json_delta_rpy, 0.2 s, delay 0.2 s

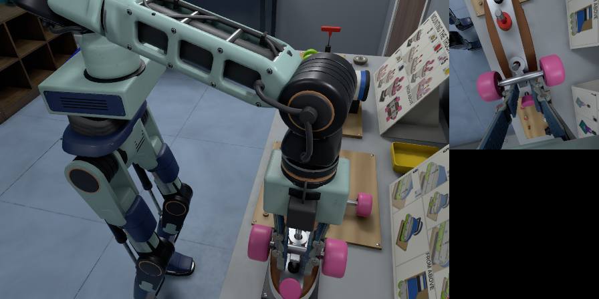R 491 -422 221, 0 0 -100, 100 -9 0, 25. Base. Camera 462 -741 684, -17 76 -63, 98 18 -4

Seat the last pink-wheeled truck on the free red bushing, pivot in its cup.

{"arm": {"position": {"x": 0.3, "y": 0.3, "z": 7.0}, "grip": 0.20}}
